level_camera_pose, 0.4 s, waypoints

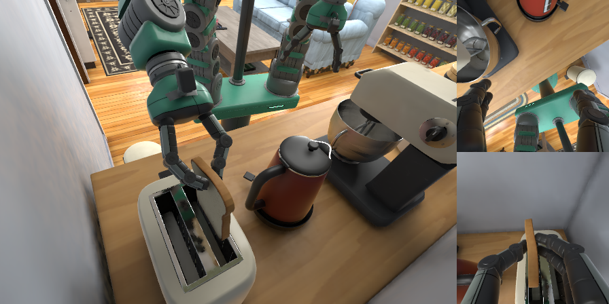R -5 268 191, 40 56 -73, -87 0 -49, 6, tips 0 -12 145, 12 11 146, -12 11 147. L 260 283 620, 0 100 0, -99 0 15, 126, tips 0 75 145, 12 -74 147, -12 -74 147. Camera 582, 7 74 67, 100 -10 0
R499567298540556427413500451006t500500500i500500500m500500500 L565571405500600500401500515126t500500500i500500500m500500500

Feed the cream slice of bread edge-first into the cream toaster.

R499573297539556427412500453005t500501500
